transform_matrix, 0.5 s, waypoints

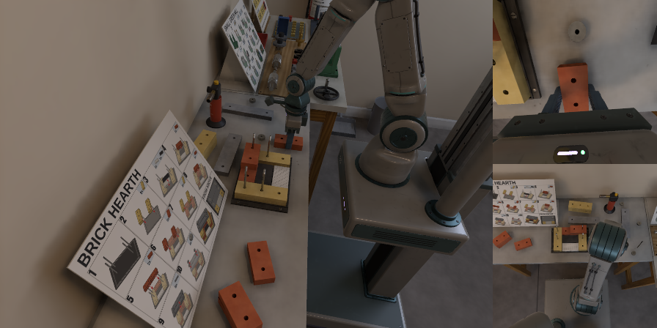R 352 -112 21, 0 0 -100, 3 -100 0, 48. Base. Camera 397 753 683, 8 -73 -68, -98 -17 6
matrix: 0.999 0.032 0.003 0.352 0.032 -0.999 -0.001 -0.112 0.003 0.001 -1.000 0.021; gripper: 0.048
base: 0.000 0.000 0.000

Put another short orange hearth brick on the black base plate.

matrix: 0.999 0.040 0.003 0.354 0.040 -0.999 -0.001 -0.111 0.003 0.001 -1.000 0.078; gripper: 0.038
